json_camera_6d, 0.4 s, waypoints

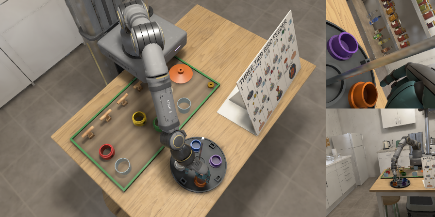R 123 246 930, -4 65 76, 90 35 -25, 46, tips 12 0 104, 13 80 106, 5 37 61. Base. Camera 1001, -7 -47 -88
{"arm": {"position": [0.123, 0.246, 0.930], "rotation": [0.432, -0.676, 0.597, 0.901, 0.353, -0.253], "gripper": 0.046, "thumb": [0.012, 0.000, 0.104], "index": [0.013, 0.080, 0.106], "middle": [0.005, 0.037, 0.061]}, "base": [0.000, 0.000, 0.000]}

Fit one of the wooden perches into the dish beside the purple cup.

{"arm": {"position": [0.006, 0.193, 0.940], "rotation": [0.800, -0.514, 0.309, 0.600, 0.688, -0.409], "gripper": 0.046, "thumb": [0.013, -0.001, 0.104], "index": [0.013, 0.080, 0.105], "middle": [0.005, 0.037, 0.062]}, "base": [0.000, 0.000, 0.000]}
